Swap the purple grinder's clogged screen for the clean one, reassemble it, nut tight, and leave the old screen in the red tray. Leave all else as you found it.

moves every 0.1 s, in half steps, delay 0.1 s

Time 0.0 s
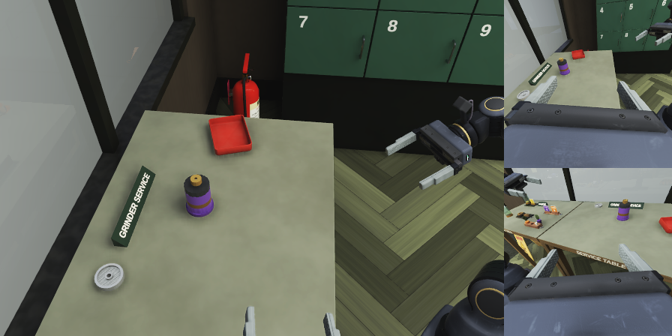C545 R578670412412531464464505593110e666640365 L509656323497522598598518499110e585640240

hold
R500496500 L500496500
R500488500e500490500 L500488500e500490500
R502478499e500476500 L502478499e500476500
R502468499e500464500 L502468499e500464500
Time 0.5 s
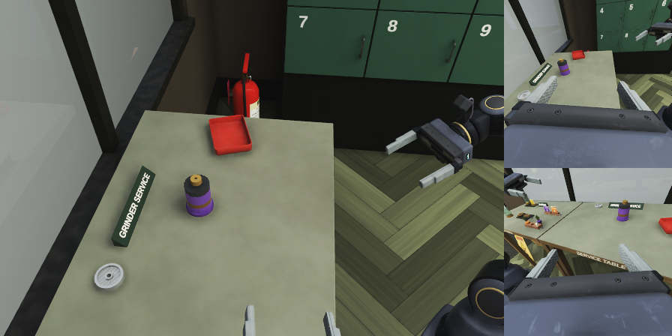C545 R578667412412531464464505593110e666638365 L509653323497522598598518499110e585638240

R502458499e500458500 L500458500e500458500
R500448500e502456499 L500448500e500456500
R500442500e502456499 L500442500e500454500
R500448500e500456500 L502448499e500456500
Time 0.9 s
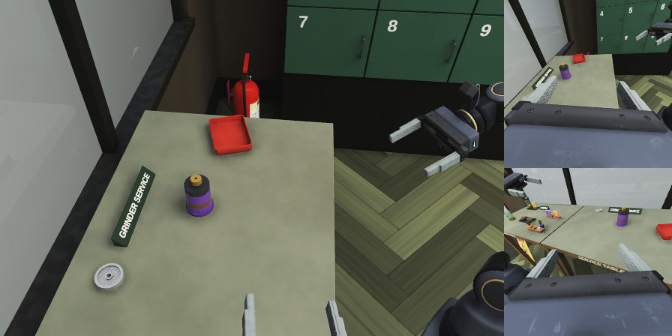C545 R578657412412531464464505593110e666629365 L509643323497522598598519499110e585629240

R502454499e499456498 L502454499e500456500
R502458499e500456500 L502458499e500458500
R499456498e500458500 L500456500e500458500
R500458500e500458500 L500458500e500458500
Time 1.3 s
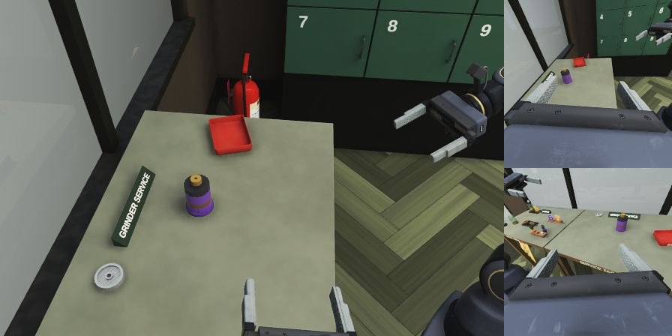C545 R578647412412531464464505593110e666620365 L509634323497522598598519499110e585620240

R500458500e500458500 L500456500e500458500
R502460499e500458500 L502460499e500458500
R500456500e500456500 L502456499e500456500
R500456500e500456500 L500458500e500456500
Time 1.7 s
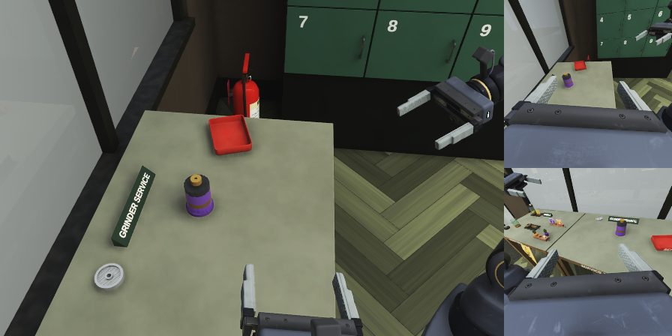C545 R578639412412531464464505593110e666611365 L509625323497522598598518499110e585611240

R500456500e500456500 L500456500e500456500
R502458499e500456500 L500456500e500456500
R502456499e500456500 L502456499e500456500
R502456499e500456500 L502456499e500456500
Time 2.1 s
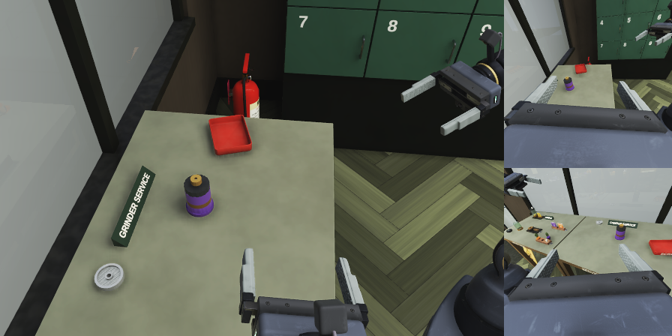C545 R578630412412531464464505593110e666602365 L509616323497522598598518499110e585602240

R500456500e500456500 L502456499e500456500
R500456500e500456500 L499456498e500456500
R499458498e500456500 L499458498e500456500
R501464497e500456500 L500464500e500456500
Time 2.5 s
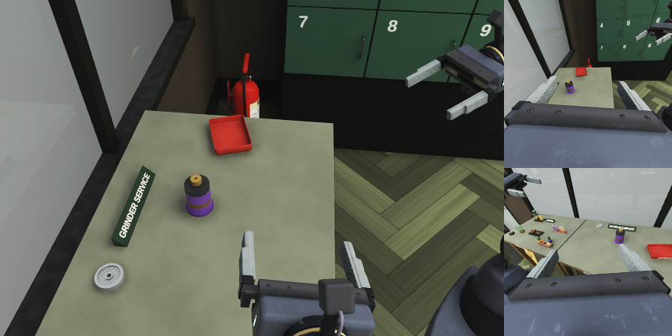C545 R578621412412531464464505593110e666593365 L509607323497522598598519499110e585592240

R502476499e498464501 L503476501e500464500
R501488502e498480501 L502488499e500480500
hold
hold
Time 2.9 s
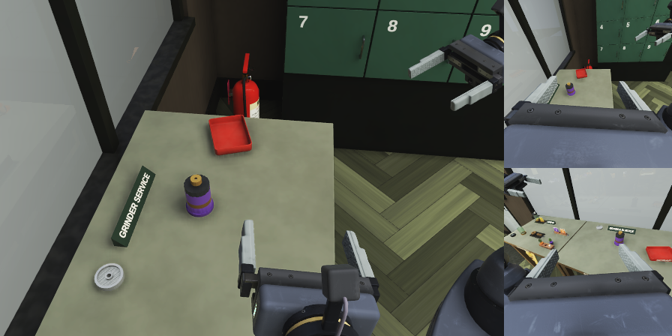C545 R578618413412531464464505593110e666587365 L509604323497522598598518499110e585587240

L500498500
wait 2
B501498503
B502493512
B505487525
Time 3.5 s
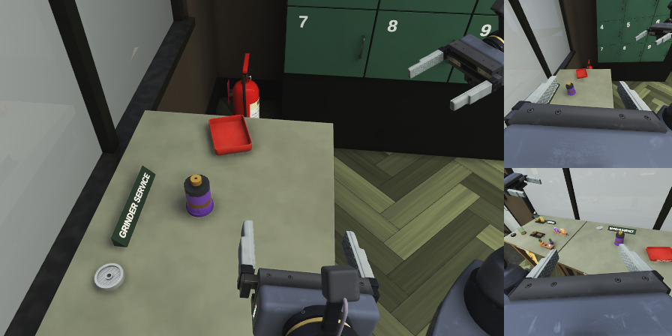C545 R577617413412531463463505593110e665588367 L509604322495521598598518501110e586588241

B508480537
B511474549
B513469559
B515465566
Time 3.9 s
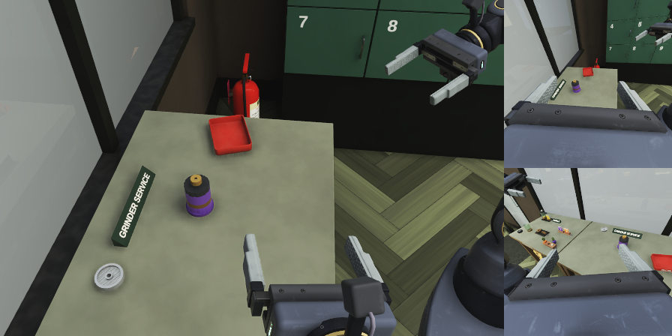C545 R565617417418531451450505587110e659588384 L510604318482522596597519514110e597588248

R500498500 B516462572
B518459579
B518458580
B519458581
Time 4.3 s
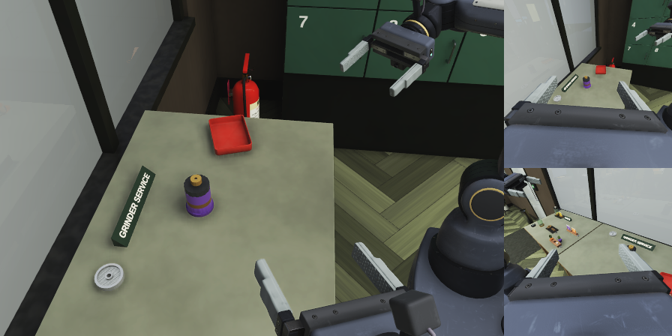C545 R544617421431531435433505574110e643588409 L512604312462522590592519535110e613588263

B519459579
B517461575
B515464569
B513468561
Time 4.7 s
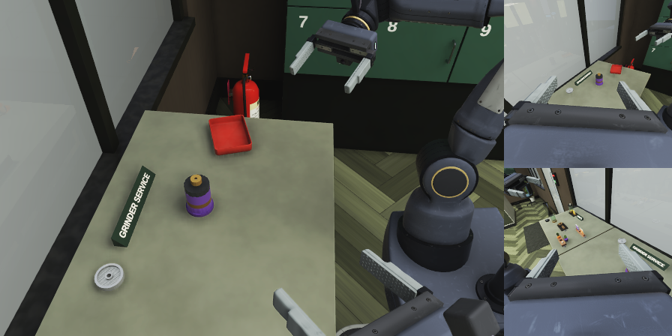C545 R523617420447531421418505557110e622588430 L516604307443522579582519554110e625588281

B511473551
B509478542
B506485528
B504491517
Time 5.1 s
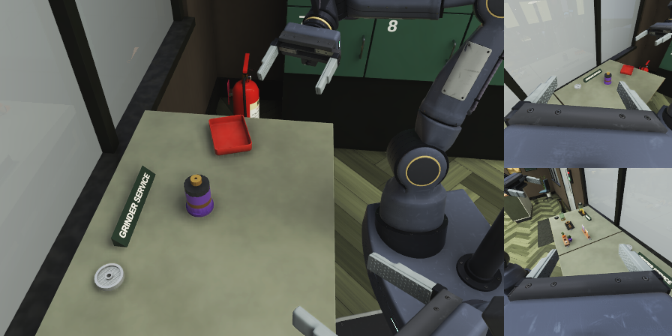C545 R511617417457531415412505546110e609588439 L518604304433522571575519564110e630588292

hold
hold
hold
hold
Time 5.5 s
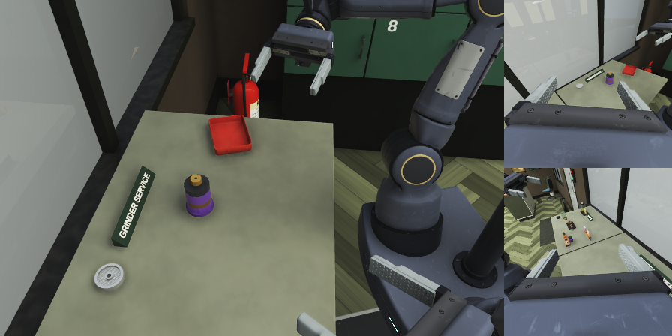C545 R510617417458531415411505546110e607588440 L518604304433522571574518565110e630588292

hold
R492510501503502497460 L496508511
R483524501506504493460 L490518522499502498500
R466548502512508488460 L477534543498504496500
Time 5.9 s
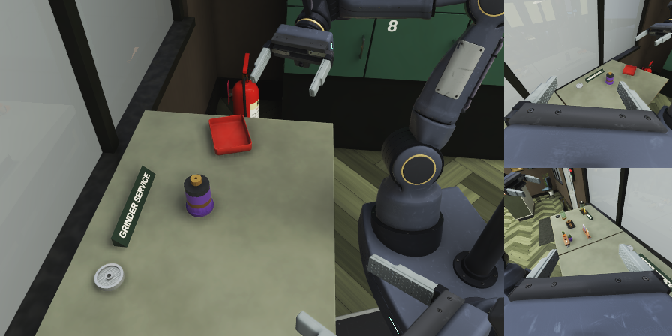C545 R509619417457534416412506547110e606587440 L517605306433522571574518564110e629587292

R451568502517510484500 L469548558498506496500
R438584503522514480500 L462560572498508495500
R433590506524516476460 L458564578498508495500
R433592506527518473464 L459566580498508495500
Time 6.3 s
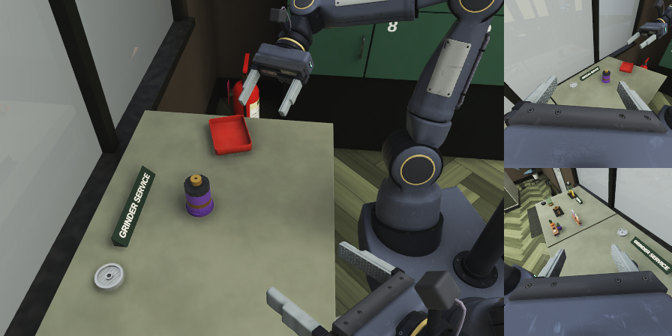C545 R497636417457551426418511556068e595585441 L510617320438525574578517560110e622586290

R431594507529518472500 L459568581499508494500
R432590508531520471500 L459566580499508494500
R434588509533520470500 L460564577498508495500
R434588509536522467500 L461566579498508495500
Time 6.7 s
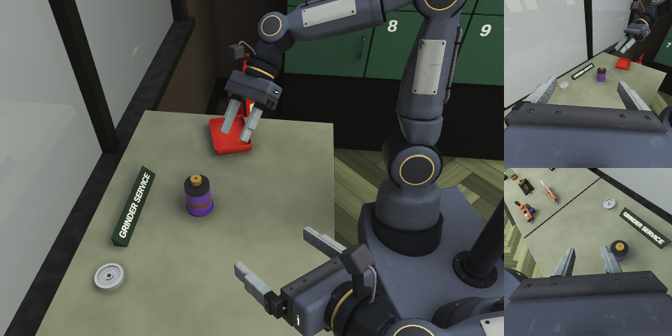C545 R482656419462574445429514569047e578585443 L501631337444529577582514555110e606585288

R434586509537524464500 L461564579498508495500
R435582511541528460500 L460564577498508495500
R435580511546530456500 L461566579498508495500
R445562514545530458500 L461566579498508495500
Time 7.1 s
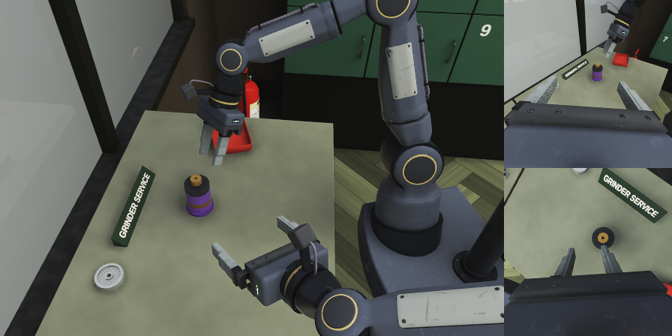C545 R468673421480595475447511584047e553589441 L492645353450533580586511550110e587586290

R459544512540526462500 L461564581498508496500
R475524509530520474500 L462564578498508496500
R487514506521512482500 L462564578499508494500
L461564579499508494500
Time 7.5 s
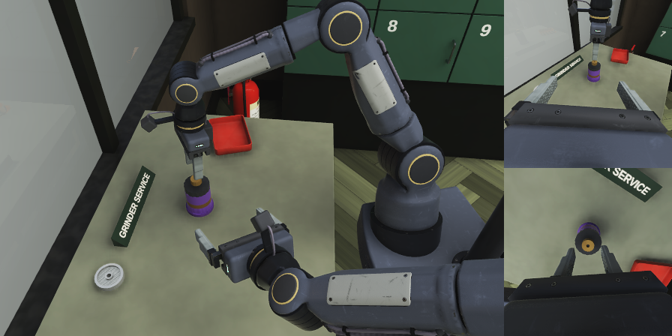C545 R461680423499600499461501592047e536596432 L483660371456536583589508544110e566592295

L460564577498506495500
R504498500500500500500 L461566579498508495500
R502498499 L462566578498508495500e420552557
L463570575498508496500e426556559
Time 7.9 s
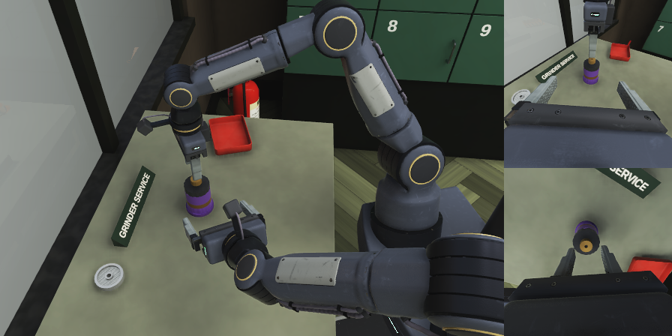C545 R461681423500600500461500592047e535596431 L474674387463539584592505538110e548602305

L469570568498506496500
L473572562498506496500
L479568555498506496500
L482566549498506496500
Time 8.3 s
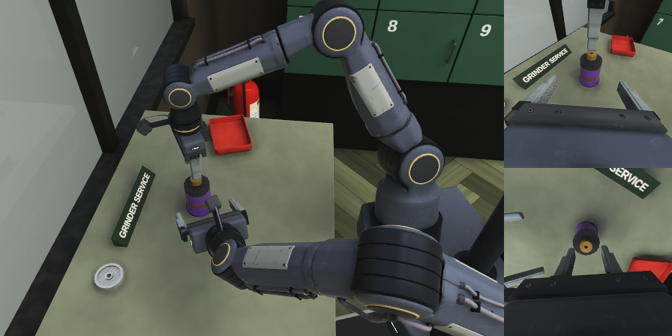C545 R461681423500600500461500592047e535596431 L468689401468541586594502534110e536614316

R504498498 L487566545498506496500
L491550535500504496500
L496530519
L500514509500500500500
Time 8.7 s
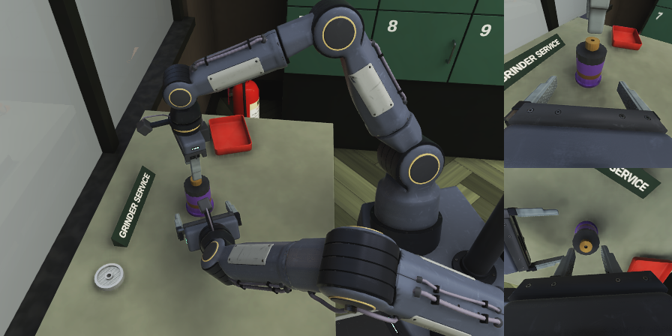C545 R461681423500600500461500592047e535596431 L466700409473542586595500530110e530624323

hold
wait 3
L503498497
R504496498 L505496496
hold
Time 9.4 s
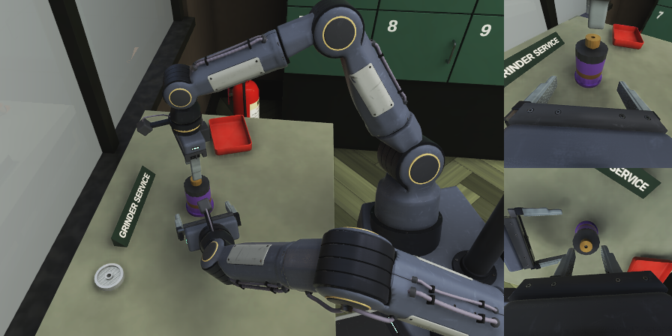C545 R461681423500600500461500592047e535596431 L466701409472542586595500531110e530624323

hold
hold
R505506496 L501502506500500500484
R506514493 L498508514500500500476
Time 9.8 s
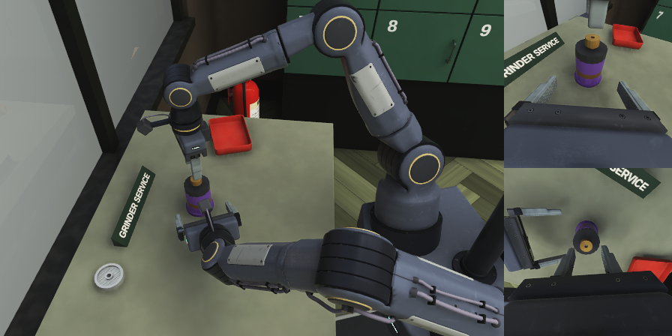C545 R461681423500600500461500592047e535596431 L466701409472542586595500531110e530625323

R506522493 L495518528
R505524496 L491524539
R504526498 L490526546
R502522499 L488524542
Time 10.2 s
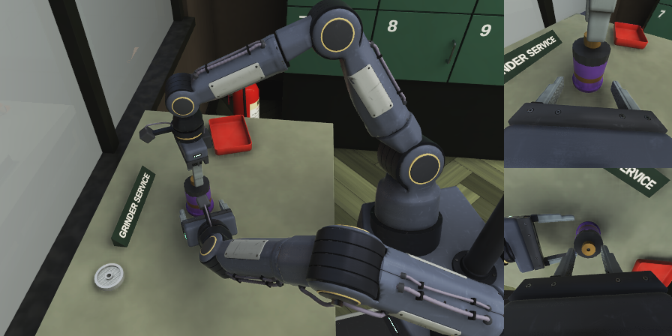C545 R462686422500600500461500592047e534597431 L464706417473542586595500530086e528631329

R504520498 L491520535
R504516498 L493514525
R504508498 L495508518
L498506514
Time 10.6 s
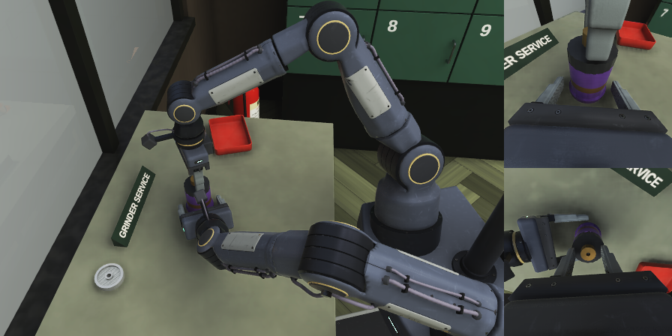C545 R462690422500600500461500592047e533597431 L462709423473542586595500530086e526636334

hold
L503498501
L502498499
L502498499500500500460
L504498498500500500460
L504498498500500500460
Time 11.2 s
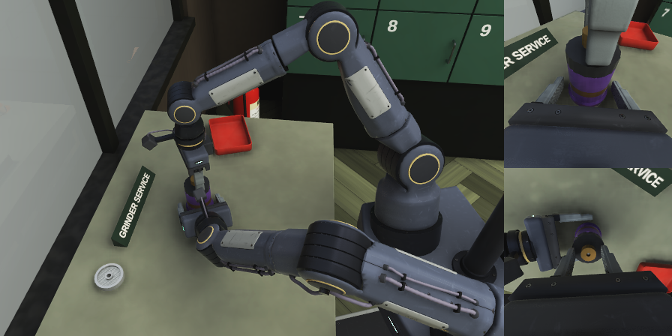C545 R462690422500600500461500592047e533597431 L461710425472542586595500531086e526637335

hold
L502498499500500500460
L502498499501500502460
L502498499501500502490
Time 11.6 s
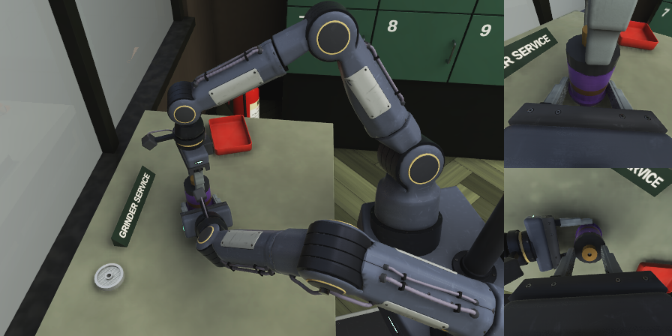C545 R462690422500600500461500592047e533597431 L461710424472543586595500531068e526637335

L501500497500500500490
L501504497500500500490
hold
hold
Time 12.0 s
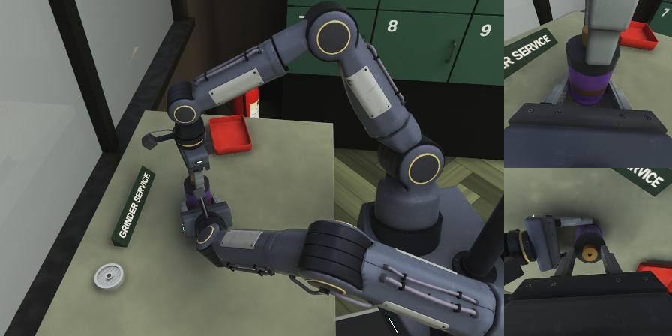C545 R462690422500600500461500592047e533597431 L461710425472542586595500531068e526637335

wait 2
R500498500500500500490
R499498503500500500460
R499498503500500500460
R500498500500500500460
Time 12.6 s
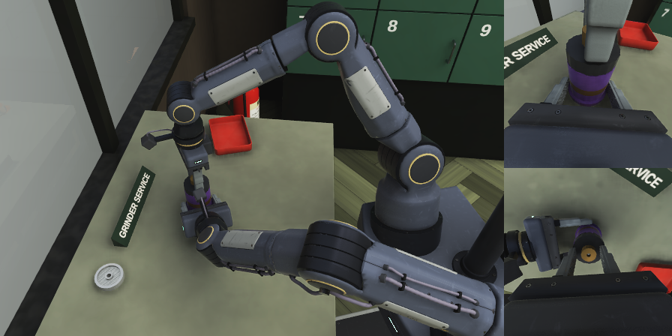C545 R462690423500600500461500592028e532598431 L461710425472542586595500531068e526637335

R502498499500500500472
hold
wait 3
R504498498500456500500
R504498498500410500500
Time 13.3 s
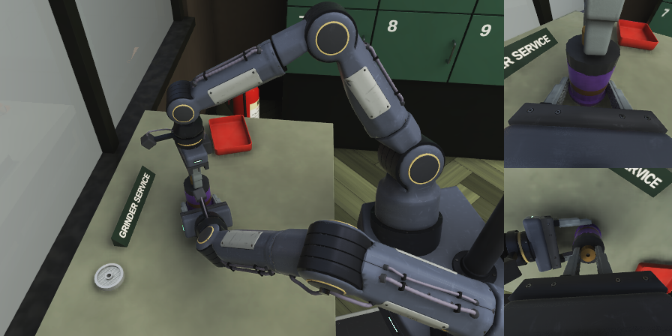C545 R461690423500600500453500588026e532598431 L461710424472542586595500531068e526637335

R504498498500384500500 L504504498
R502498499500384500500
R502498499500386500500
R502498499500386500500
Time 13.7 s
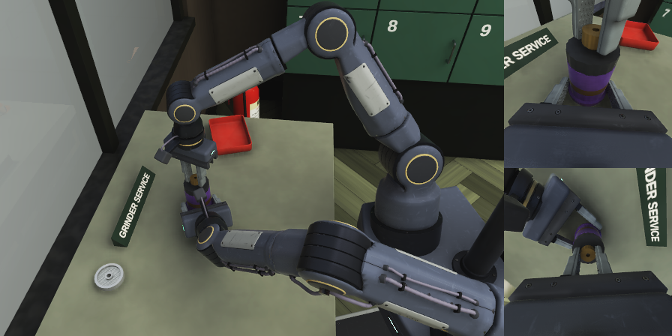C545 R462690423500600500403500524026e532599436 L461710425472542586595500531068e526637335

R502498499500386500500
R502498499500384500500e496512526
R502498499500386500500
R502498499500386500500
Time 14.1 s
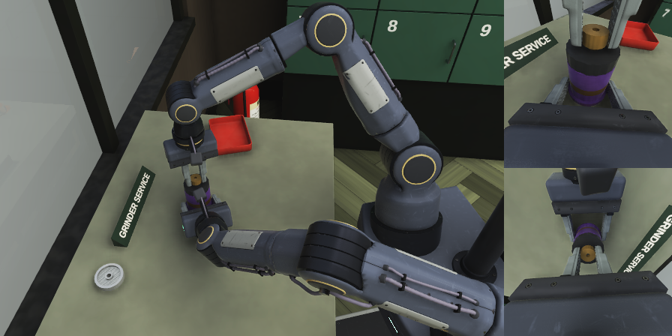C545 R462690423500600500417500445026e532601440 L461710425472542586595500531068e526637335

R500498500500388500500
R499498498500386500500
R499498498500386500500
R499498498500386500500e494516522
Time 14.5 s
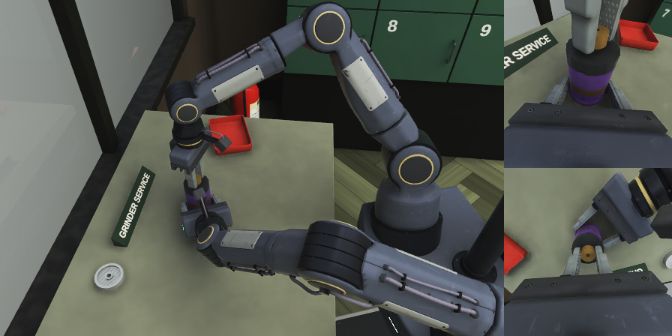C545 R462690423500600500484500401026e532603444 L461710425472542586595499531068e526637335

R499498498500388500500
R501498497500388500500
R501498497500384500500
R501498497500386500500
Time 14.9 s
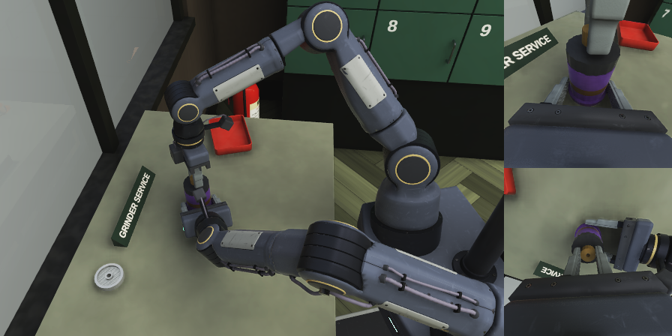C545 R462690423500600500561500421026e532605448 L461710424472542586595500531068e526637335

R501498497500386500500e494520522
R501498497500386500500
R501498497500384500500
R501498497500388500500
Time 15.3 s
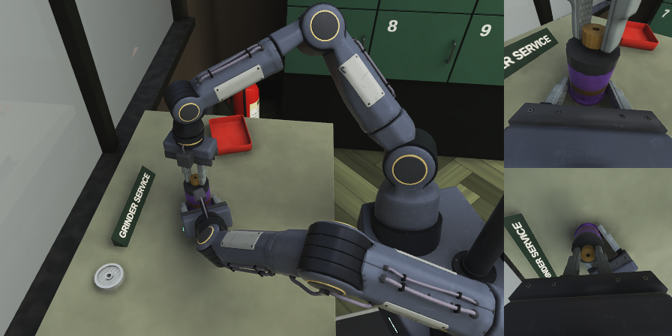C545 R462690423500600500600500492026e531609453 L461710424472542586595500531068e526637335

R503498497500388500500
R503498497500386500500
R503498497500386500500e492522521
R503498497500384500500
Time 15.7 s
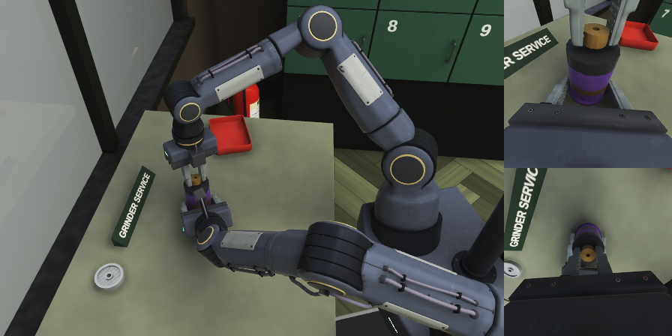C545 R461690423500600500574500567026e530612456 L461710424472542586595500531068e526637335

R503498497500386500500
R503498497500386500500
R503498497500386500500
R504498498500392500510e492526517
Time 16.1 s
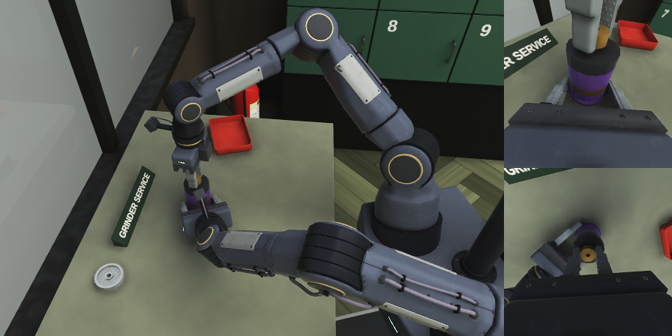C545 R461690423500600500502500600026e529615459 L461710424472542586595500531068e526637335

R502498499500430500500
hold
R502498499500496500500
R504500498
